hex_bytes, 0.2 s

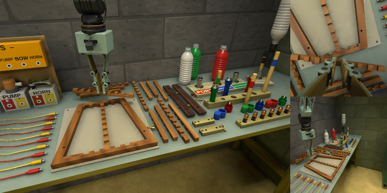R -197 346 682, -2 100 -1, -98 -1 18, 14. Base. Camera 429, -1 50 87, 100 2 0

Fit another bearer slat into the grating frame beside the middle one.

8E07628047F28159BBFFB800800800
